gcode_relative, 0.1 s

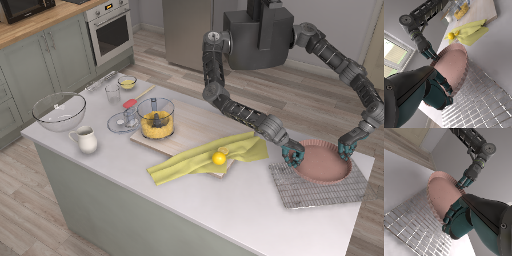R 697 -48 133, 25 2 -97, -1 100 1, 0, tips 17 38 122, 22 53 123, 6 52 126, -10 43 56. L 694 191 130, 25 -2 -97, 0 100 -2, 0, tips 14 -38 124, 24 -52 125, 3 -52 123, -10 -43 56. Base. Camera 1653 -616 1180, -77 12 -63, 17 99 -2

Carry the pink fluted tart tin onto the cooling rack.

T2 G91 G1 X0.0 Y0.0 Z0.0 A0.0 B0.0 C0.0 S0.3
T2 M100 (thumb) 0.0 -0.8 -1.0
T2 M100 (middle) 0.1 1.1 -1.0
M100 (base) 2.6 -3.6 0.7
